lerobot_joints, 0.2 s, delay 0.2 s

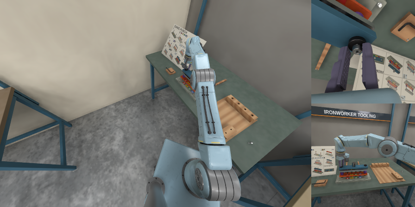R joints -21 70 -10 28 -18 92 -16, 759 237 150, 9 3 -100, -9 100 2, 20. Torso joints 582. Camera 5 210 700, 51 20 -84, 36 -93 0
{"j1.pos": -20.9, "j2.pos": 69.6, "j3.pos": -9.8, "j4.pos": 27.9, "j5.pos": -18.3, "j6.pos": 92.4, "j7.pos": -16.3, "grip.pos": 27, "t1.pos": 581.7}

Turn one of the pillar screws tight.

{"j1.pos": -19.4, "j2.pos": 68.0, "j3.pos": -3.0, "j4.pos": 31.2, "j5.pos": -24.4, "j6.pos": 91.6, "j7.pos": -61.1, "grip.pos": 27, "t1.pos": 581.7}
